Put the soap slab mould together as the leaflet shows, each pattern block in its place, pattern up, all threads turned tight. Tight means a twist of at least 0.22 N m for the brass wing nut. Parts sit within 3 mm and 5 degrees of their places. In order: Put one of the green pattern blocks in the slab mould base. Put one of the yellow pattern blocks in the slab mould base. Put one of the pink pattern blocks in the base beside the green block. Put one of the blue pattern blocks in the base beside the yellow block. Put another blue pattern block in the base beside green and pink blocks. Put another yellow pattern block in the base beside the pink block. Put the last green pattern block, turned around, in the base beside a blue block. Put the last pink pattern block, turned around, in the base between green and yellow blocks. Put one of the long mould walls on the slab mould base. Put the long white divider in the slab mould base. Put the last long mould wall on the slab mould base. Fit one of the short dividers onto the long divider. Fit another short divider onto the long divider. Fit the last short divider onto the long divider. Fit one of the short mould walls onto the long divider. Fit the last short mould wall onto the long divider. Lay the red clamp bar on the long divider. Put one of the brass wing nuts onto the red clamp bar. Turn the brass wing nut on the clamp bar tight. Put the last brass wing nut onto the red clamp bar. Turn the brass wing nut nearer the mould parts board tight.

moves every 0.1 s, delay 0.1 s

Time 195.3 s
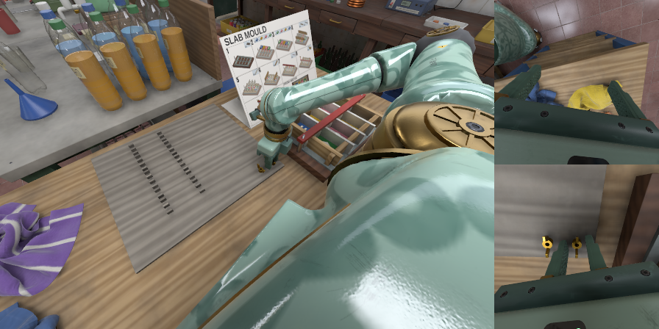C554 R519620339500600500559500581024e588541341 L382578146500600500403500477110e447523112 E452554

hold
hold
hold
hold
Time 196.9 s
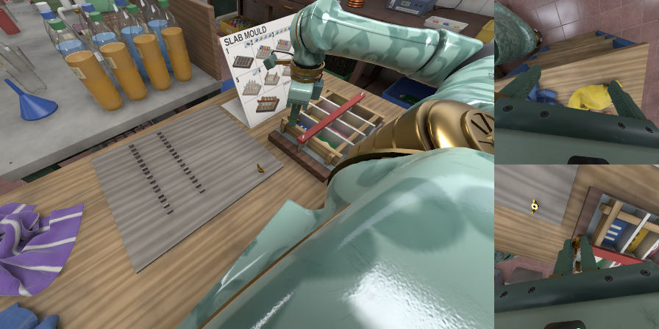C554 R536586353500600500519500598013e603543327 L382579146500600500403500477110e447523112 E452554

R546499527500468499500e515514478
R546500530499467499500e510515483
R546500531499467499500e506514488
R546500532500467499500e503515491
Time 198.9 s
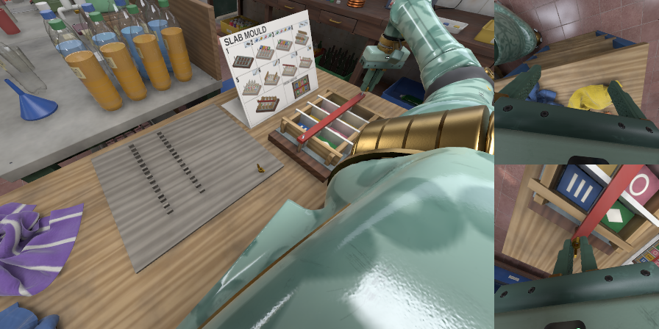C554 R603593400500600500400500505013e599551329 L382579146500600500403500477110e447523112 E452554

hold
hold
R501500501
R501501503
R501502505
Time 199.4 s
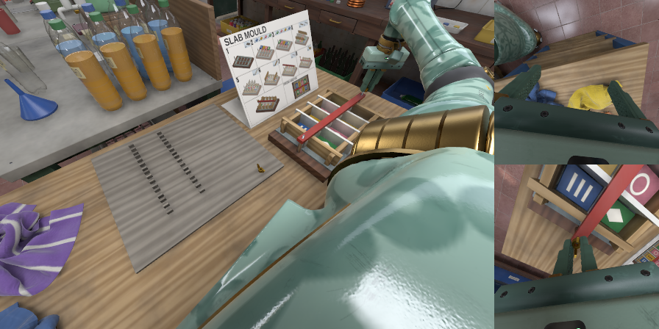C554 R604593401500600500400500505013e599551330 L382579146500600500403500477110e447523112 E452554

R501502505
R502502505
R501502504e499492503
R501504501
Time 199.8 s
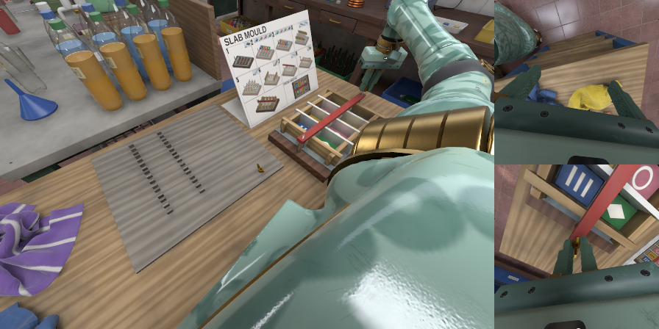C554 R604595403500600500400500505013e598548331 L382579146500600500403500477110e447523112 E452554

R501505500
R500505500
R500505500
R500506499
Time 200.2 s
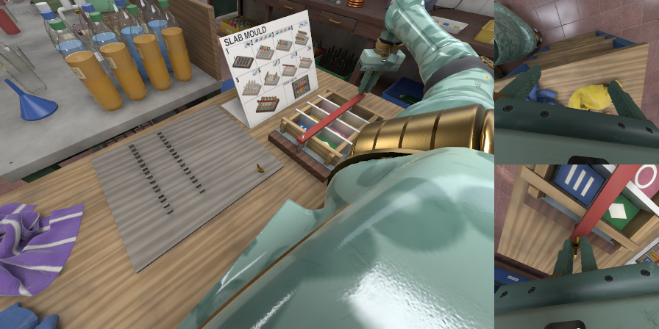C554 R604597403500600500400500505013e598548331 L382579146500600500403500477110e447523112 E452554

R500505499
hold
R501502500
hold
hold
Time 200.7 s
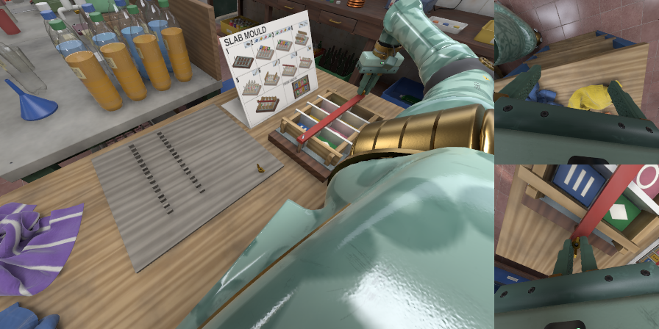C554 R604598403500600500400500505013e598548331 L382579146500600500403500477110e447523112 E452554

R501502500500525500500
R501502499500550500500
R501502499501559499500
R501502499501560499500e502498499
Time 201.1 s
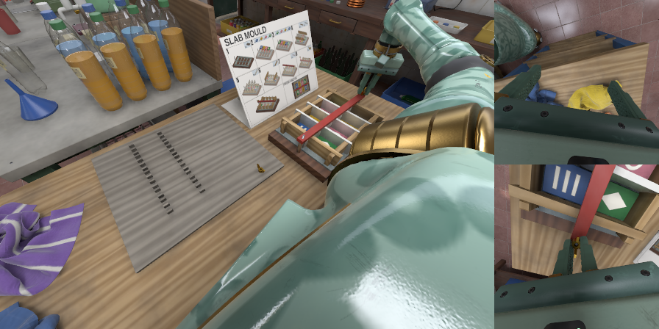C554 R604598403500600500413500550013e599547331 L382579146500600500403500477110e447523112 E452554

R501502499501560499500
R501502499500561500500e500498500
R501502499501561500500
R501501499501561499500
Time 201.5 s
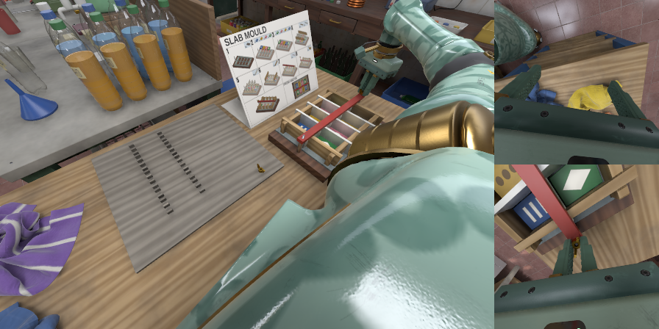C554 R604598403500600500484500599013e599546331 L382579146500600500403500477110e447523112 E452554

R500501499501560499500e501500499
R500501499501560500500
R500501499501561500500
R500501499501561500500
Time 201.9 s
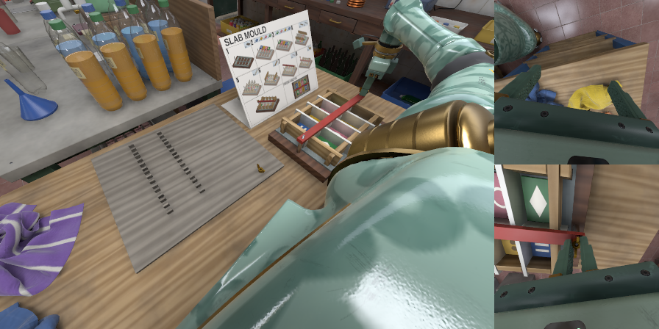C554 R604598403500600500567500574013e599545330 L382579146500600500403500477110e447523112 E452554

R500501499501560499500e501498500
R500501499501560499500
R500501499501561500500
R499501499501561500500e500500501
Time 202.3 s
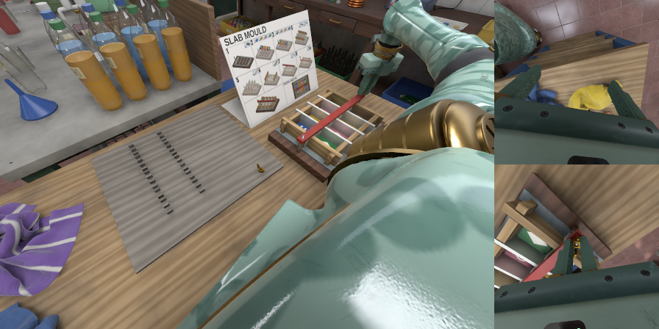C554 R604598403500600500600500494013e600543330 L382579146500600500403500477110e447523112 E452554

R499501499501560500500
R499501500501552500531
R500501499500511500500
R500501499499467500500
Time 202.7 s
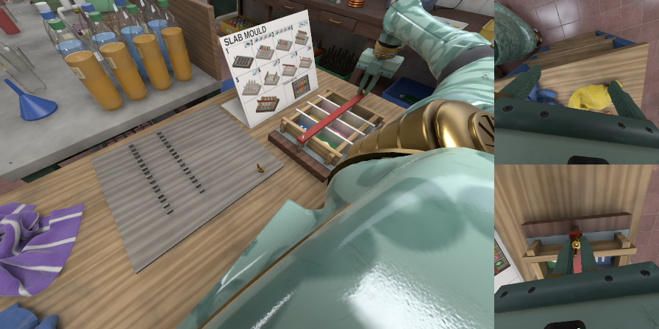C554 R604598403500600500568500427033e600543330 L382578146500600500403500477110e447523112 E452554

R501500500499445501500e499503499
R501500500499440501500
R501499500499440500500
R500499499499440500500e499505501
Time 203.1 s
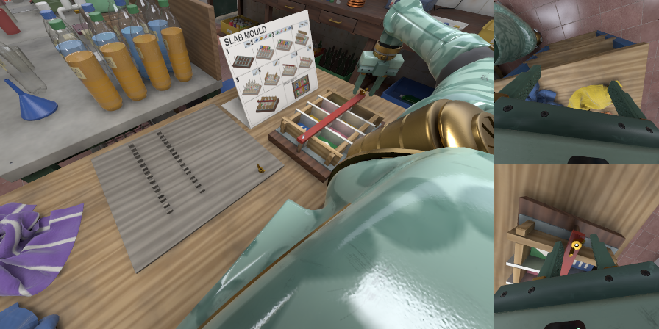C554 R604598402500600500600500498044e600543330 L382578146500600500403500477110e447523112 E452554

R500500500499440500500
R501500500499440500500
R501500500499440500500
R500499500499440501500e499503501
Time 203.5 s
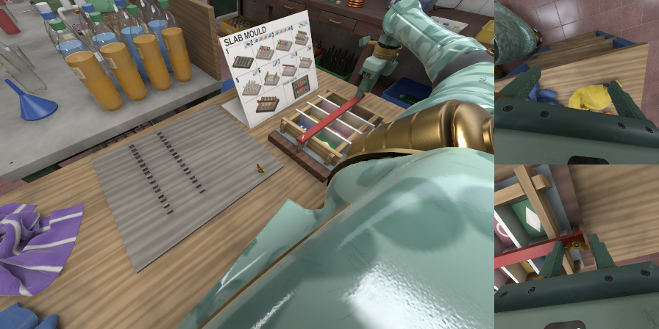C554 R604599402500600500564500577044e599545330 L382579146500600500403500477110e447523112 E452554

R500500500499440501500
R500500500499440500500
R500500500499440500500e498505502
R499499500499449500470
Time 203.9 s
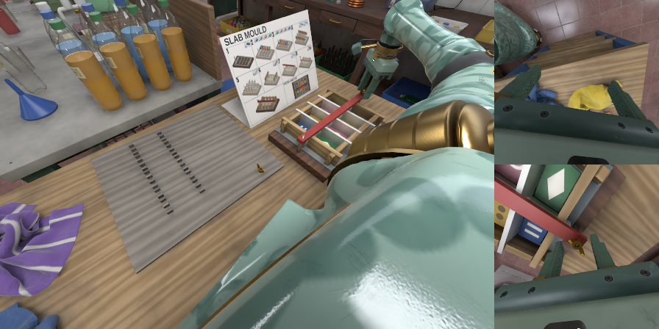C554 R604598402500600500479500598044e599546331 L382578146500600500403500477110e447523112 E452554

R499500500500490500500
R500500500501534500500
R501499500501556500500
R501499500501561499500e500497500
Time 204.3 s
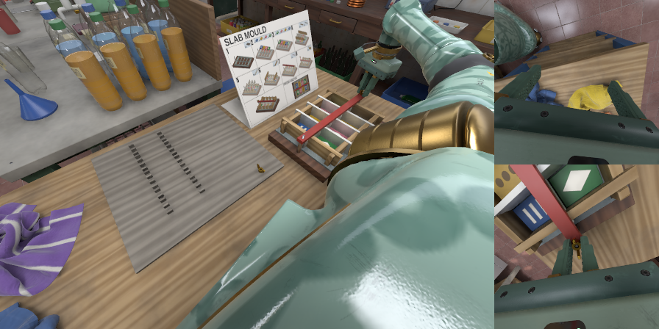C554 R604598403500600500484500599014e599546330 L382579146500600500403500477110e447523112 E452554

R500500499501560499500
R500500499501560500500
R500500499501560500500e500499501
R500500499500560500500
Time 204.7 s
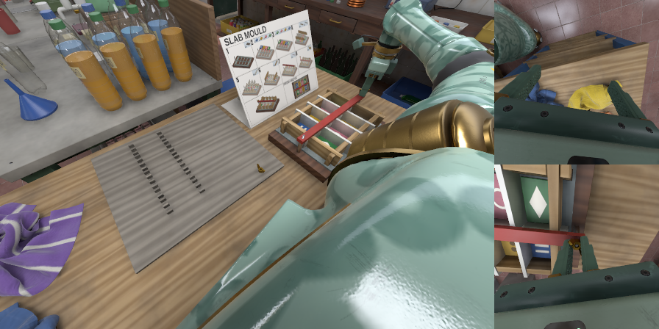C554 R604598403500600500567500574014e599545330 L382579146500600500403500477110e447523112 E452554

R500500499501560500500
R500500499501560499500
R500500500501560500500e500498501
R500499500501560500500
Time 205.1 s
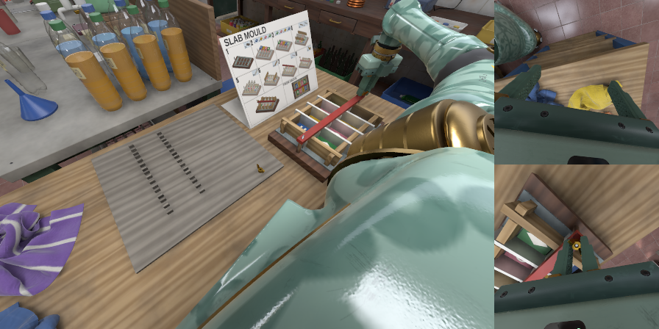C554 R604599403501600500600499493014e599544331 L382579146500600500403500477110e447523112 E452554

R500499500501560500500
R500499500501556500500
R500499500500535500500
R500500500500513499500
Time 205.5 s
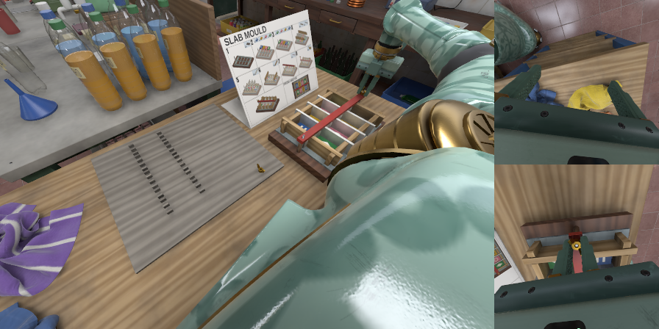C554 R604598403500600500562500422014e599542331 L382578146500600500403500477110e447523112 E452554

Re499505499
hold
hold
hold
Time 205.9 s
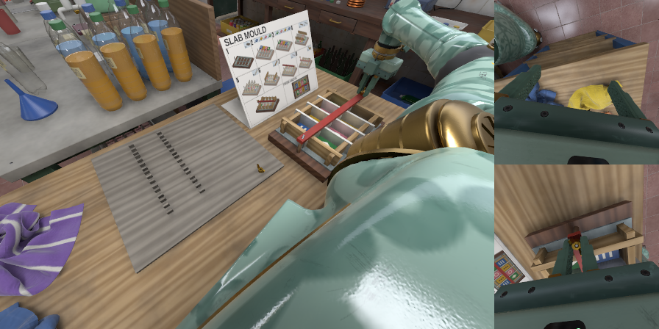C554 R604599403501600500559500419014e599543331 L382579146500600500403500477110e447523112 E452554

R500500499499475501530
R500500499499450501500
R500499500499441501500
R500499500499440500500
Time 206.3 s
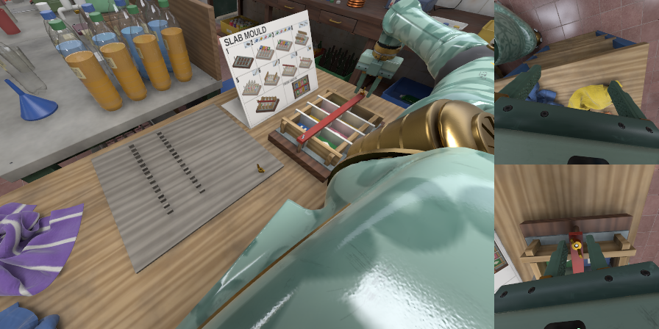C554 R604599403500600500589500455044e599543331 L382579146500600500403500477110e447523112 E452554

R500500500499440500500e499505500
R501500500499440501500
R501500500499440501500
R500499499499440500500
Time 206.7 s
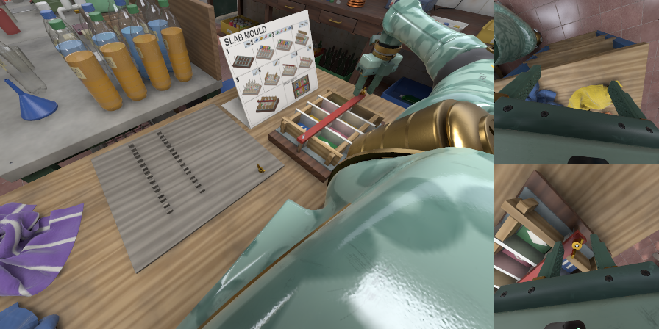C554 R604598403500600500591500542044e599544331 L382578146500600500403500477110e447523112 E452554

R500499499499440500500e500503498
R500500500499440500500
R500500500499440501500
R500500500499440501500e499504500
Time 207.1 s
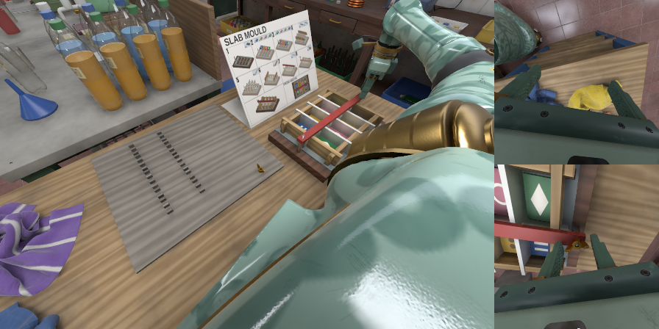C554 R604598403500600500524500597044e599545331 L382579146500600500403500477110e447523112 E452554

R500500500499441501500
R500500500499449500470
R500499500500490500500e500502498
R501499500501534499500
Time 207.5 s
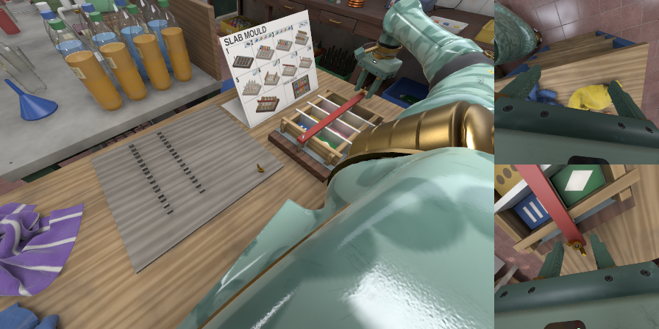C554 R604598403500600499451501587044e599546331 L382579146500600500403500477110e447523112 E452554

R501500500501556499500
R500500500501560500500e500498500
R500500500501560500500
R500500499501560500500
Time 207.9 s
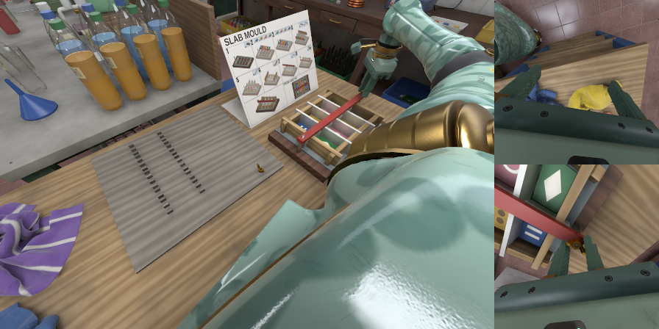C554 R604599403500600500529500596015e599545331 L382579146500600500403500477110e447523112 E452554

R500500499501560499500
R500500500501559499500e500500500
R500499500501559500500
R500499500501560500500
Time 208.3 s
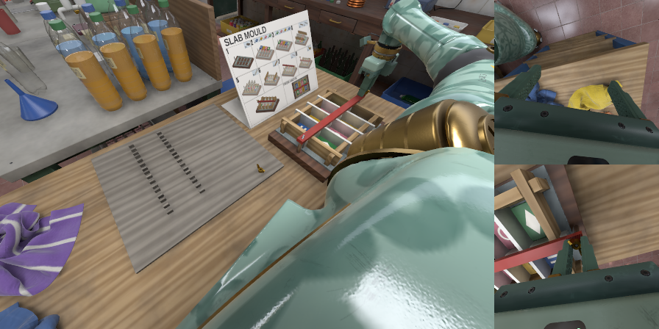C554 R604598403501600500593499538015e599544331 L382578146500600500403500477110e447523112 E452554

R500499500501560500500
R500500500501560500500
R500500500501560499500e499500500
R500500500501552499529
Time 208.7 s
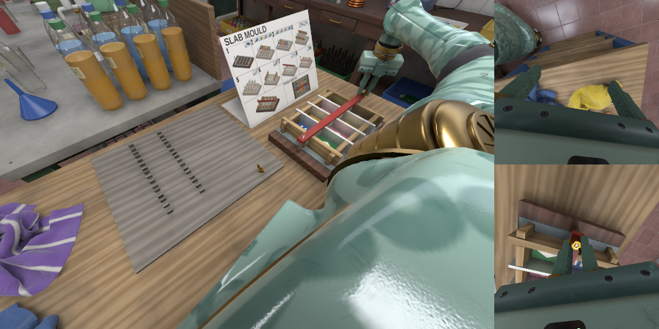C554 R604598403500600500587500451015e599543331 L382578146500600500403500477110e447523112 E452554

R500500500500510500500
R500499499499466500500
R500499500499444501500
R500500500499440501500e499504500
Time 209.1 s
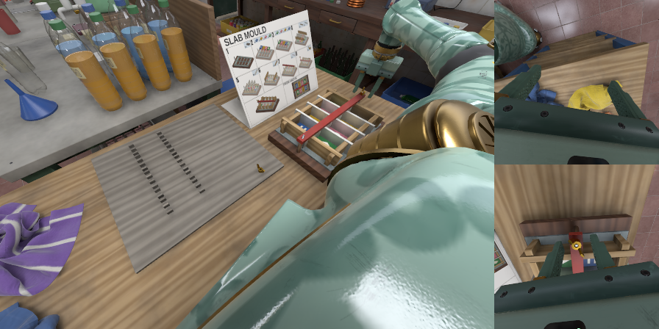C554 R604598403500600500589499454044e599543331 L382579146500600500403500477110e447523112 E452554

R500500500499440501500
R500500500499440500500
R500499500499440500500e499504499
R500499499499440501500
